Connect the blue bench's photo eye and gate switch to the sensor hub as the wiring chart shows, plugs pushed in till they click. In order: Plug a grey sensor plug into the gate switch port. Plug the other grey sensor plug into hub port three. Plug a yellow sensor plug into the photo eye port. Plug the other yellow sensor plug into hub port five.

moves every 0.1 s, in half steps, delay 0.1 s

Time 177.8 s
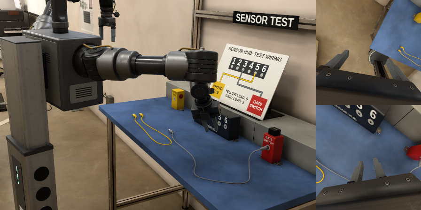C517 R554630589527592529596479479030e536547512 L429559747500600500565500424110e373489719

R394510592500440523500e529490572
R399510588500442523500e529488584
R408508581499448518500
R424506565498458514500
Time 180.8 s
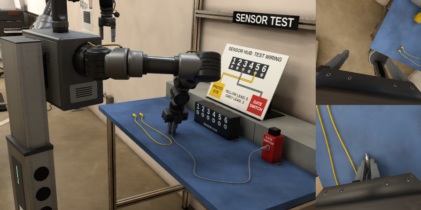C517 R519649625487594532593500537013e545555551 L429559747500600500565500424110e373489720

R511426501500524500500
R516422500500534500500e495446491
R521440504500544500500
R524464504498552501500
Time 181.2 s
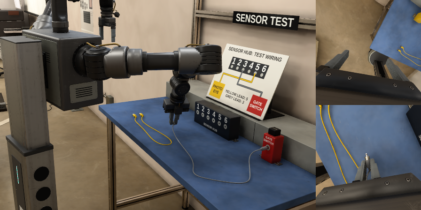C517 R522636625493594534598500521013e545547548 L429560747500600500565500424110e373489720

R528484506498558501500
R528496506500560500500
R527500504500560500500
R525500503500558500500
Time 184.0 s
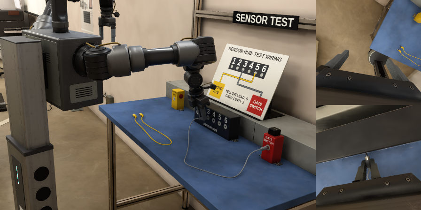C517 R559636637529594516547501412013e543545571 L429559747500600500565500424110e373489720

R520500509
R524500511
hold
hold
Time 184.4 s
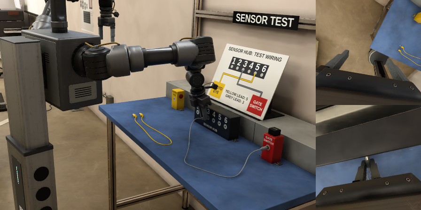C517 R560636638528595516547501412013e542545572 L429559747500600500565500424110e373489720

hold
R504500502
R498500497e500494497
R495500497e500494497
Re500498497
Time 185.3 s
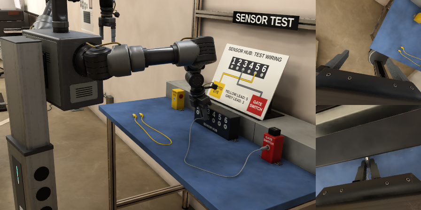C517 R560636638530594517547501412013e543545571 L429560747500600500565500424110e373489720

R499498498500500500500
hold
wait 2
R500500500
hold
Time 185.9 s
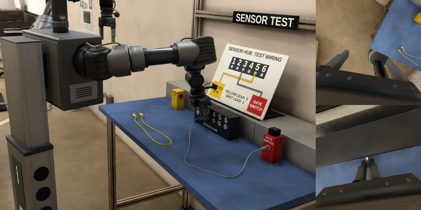C517 R560636638530594517547501412013e543545571 L429560747500600500565500424110e373489720

hold
L502500499
R499500498500500500517
hold
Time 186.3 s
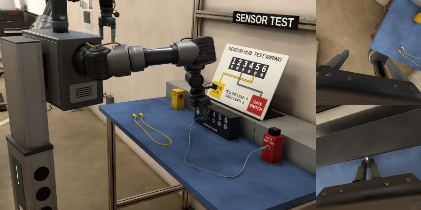C517 R560636638530594517547501412013e543545571 L429559747500600500565500424110e373489720

hold
hold
hold
R491488495498498501500
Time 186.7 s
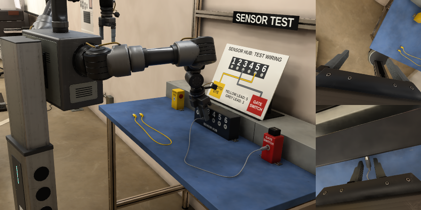C517 R560636638530594517547501412030e543545571 L429559747500600500565500424110e373489720

R474470487498494501500
R452454485500486500500
R432448488500478500500
R413462506500464500500
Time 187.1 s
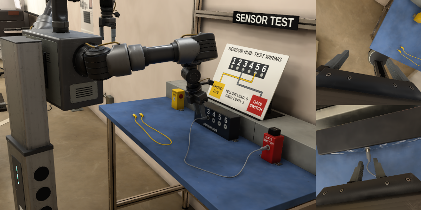C517 R553630635529594519553501415030e543541568 L430560747500600500565500424110e373489720

R401486530500450500500
R394506546498442501500e491496540
R393514552498442501500
R390514554498440501500
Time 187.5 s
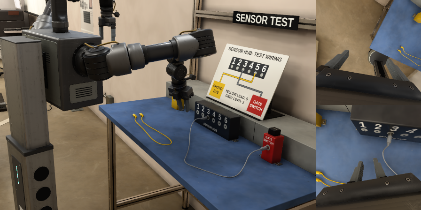C517 R532627642521594527579500439030e542538571 L429559747500600500565500424110e373489720

R391512553500440500500
R392512550501440502500
R392512550501442502500e479510563
R393514552500442500500
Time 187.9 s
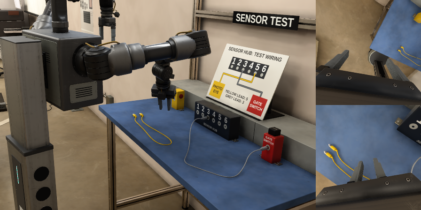C517 R509630653507594533598500478030e539540583 L429559747500600500565500424110e373489720

R391514553500440500500
R399512550500444503500
R407510543500450503500
R423508535501458502500
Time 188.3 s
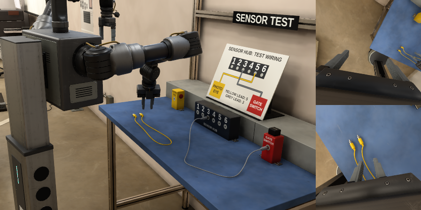C517 R488633664493594533598501520030e532543598 L429560747500600500565500424110e373489720

R438506529502466499500
R462504517500480500500e480498529
hold
R498498501501498502500
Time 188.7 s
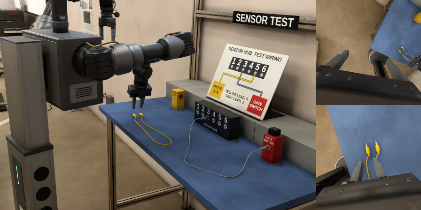C517 R476634669486594530592500540030e526545608 L429560747500600500565500424110e373489720

hold
R502500499
R496512508
R493528523
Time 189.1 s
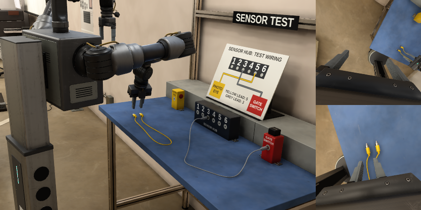C517 R477634669486594531592501540030e527544607 L430559747500600500565500424110e373489720

R489540532502500499500
R489544534
R490542529
R495536519
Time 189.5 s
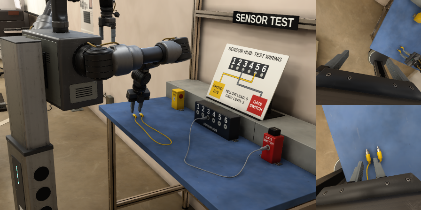C517 R474642675486594531592500540030e523551612 L429560747500600500565500424110e373489720

R496530511
R496526508
R498518504
hold
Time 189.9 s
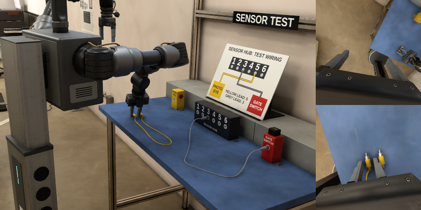C517 R473649678486594532592500540030e521556615 L429559747500600500565500424110e373489720

hold
R499500498500500500470
hold
hold
hold
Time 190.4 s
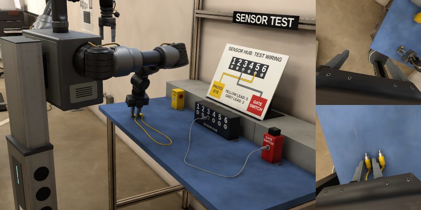C517 R473649678486594532592500540015e521557615 L429559747500600500565500424110e373489720

hold
hold
R505474503498506501500
R510446510498514504500
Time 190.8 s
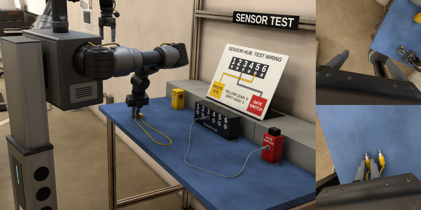C517 R473649678486594531592500540012e521557615 L429560747500600500565500424110e373489720

R518424516498526507500
R525422521497536512500
R531440529497548515500
R537468534498554517500
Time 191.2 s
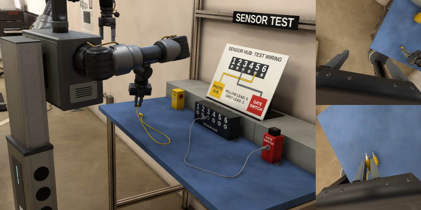C517 R478634682487594533598507519012e522549614 L429559747500600500565500424110e373489720

R539490536499558518500e507506492
R541498536502560519500
R540498537505560519500
R541498536507560518500
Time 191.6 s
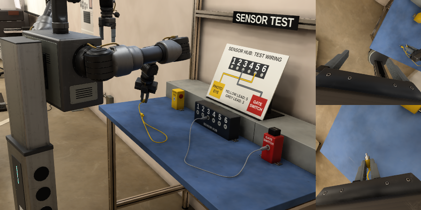C517 R486631689489592538595521477012e523549612 L429560747500600500565500424110e373490719

R540500534508558517500
R540500537512558516500
R540500537514560514500
R541500536513558513500
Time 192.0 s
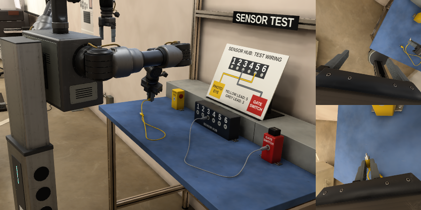C517 R494631697496588547573535442012e524555611 L429559747500600500565500424110e373490719

R546506535514554512500
R547512537515548509500
R548520531509532505500
R544522526504516502500
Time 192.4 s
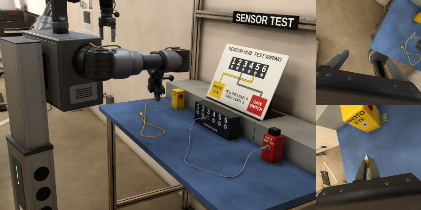C517 R504633705508583554545546423012e524561612 L429559747500600500565500424110e373490719

R531516516
R515506509
R504500502
hold
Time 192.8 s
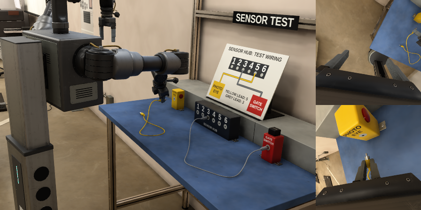C517 R510636708510583555541547422012e522564613 L429560747500600500565500424110e373490719

hold
hold
hold
hold
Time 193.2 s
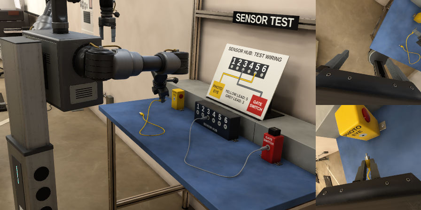C517 R510636708510583555542547422012e522564613 L429560747500600500565500424110e373490719

hold
hold
hold
hold
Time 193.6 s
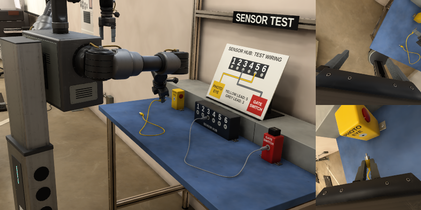C517 R509636708510583555542547422012e522564613 L429560747500600500565500424110e373490719

hold
R515500506
R531498514
R539498517
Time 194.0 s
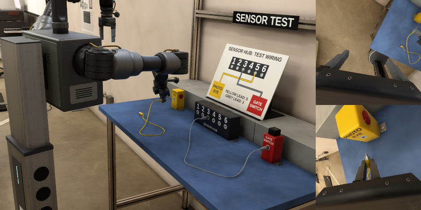C517 R512636709510583555542546422012e522564613 L429559747500600500565500424110e373490719

R538498516503502500500
R531500514
R526500513
R519498511
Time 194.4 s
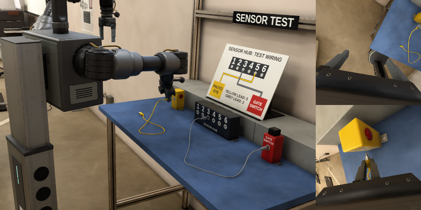C517 R519636712510583555541547422012e522564614 L429560747500600500565500424110e373490719

R516498508
R513500507
R516500508
R519500511
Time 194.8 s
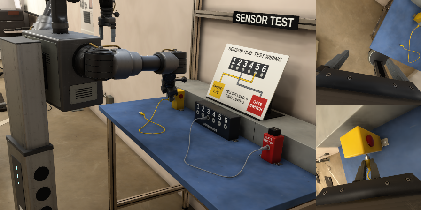C517 R521636713510583555541547422012e520564615 L429559747500600500565500424110e373490719

R523500513
R522500511
R517500509
hold
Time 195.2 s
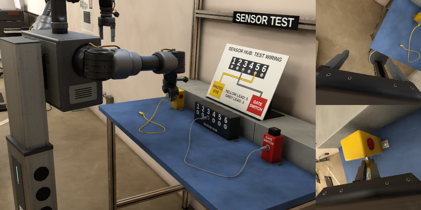C517 R523636714509583555541547422012e519564616 L429559747500600500565500424110e373490719

hold
hold
R505500503e501492502
R496500498
hold
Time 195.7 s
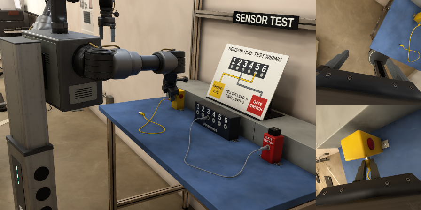C517 R523636714510583555541547422012e520563616 L429559747500600500565500424110e373489719

R495498497
hold
hold
hold
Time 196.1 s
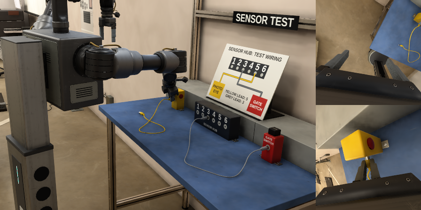C517 R523636714510582556541548422012e520563615 L430560747500600500565500424110e373489720

R499498498500500500500
hold
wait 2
R500500500
hold
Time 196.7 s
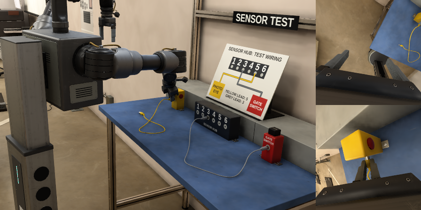C517 R523636714511582556541548422012e520563615 L429560747500600500565500424110e373489719

hold
hold
R500500500500500500518
hold
hold
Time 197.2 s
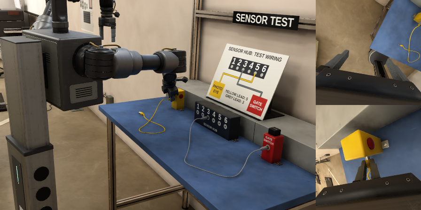C517 R523636714511582556541548422012e520563616 L429560747500600500565500424110e373489719

hold
hold
R491488489500496500500
R478472472498492501500
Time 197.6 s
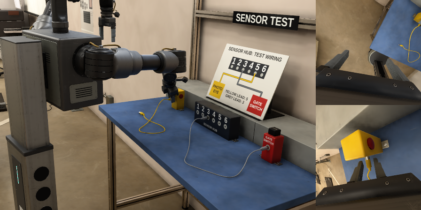C517 R523636714511582556541548422030e520563616 L429560747500600500565500424110e373489719

R465458453497484500500
R456456438495472497500
R451468439489458493500
R452490446487448490500
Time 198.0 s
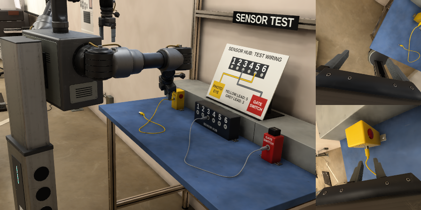C517 R516628706505583555551546427030e526558608 L429560747500600500565500424110e373489720

R454506452486444488500
R455512454486442486500
R457512455488440484500
R457510455489440483500
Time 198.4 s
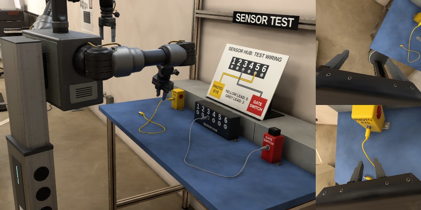C517 R506628695493588547579534449030e529553605 L429560747500600500565500424110e373489719

R457510455492442481500
R457510455495442481500e495474504
R457512455496442482500
R457510455498442481500
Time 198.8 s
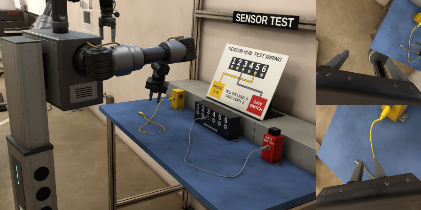C517 R497630686487592537597519486030e528548605 L429560747500600500565500424110e373489719

R459510458501446482500
R462508461502450483500
R468508466502456486500
R474506474503466490500
